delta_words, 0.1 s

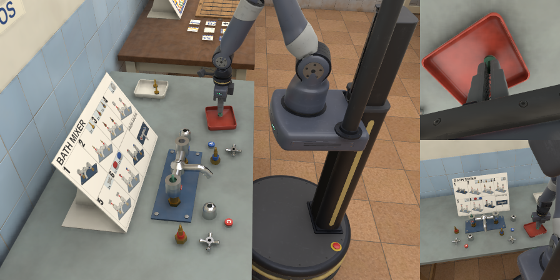R 60 870 1171, 0 100 0, 14 0 99, 5. Base. Camera 1732, 1 66 75, 100 -2 0

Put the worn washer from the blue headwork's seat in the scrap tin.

R down 4 tipaway 0 close 5 B500500500
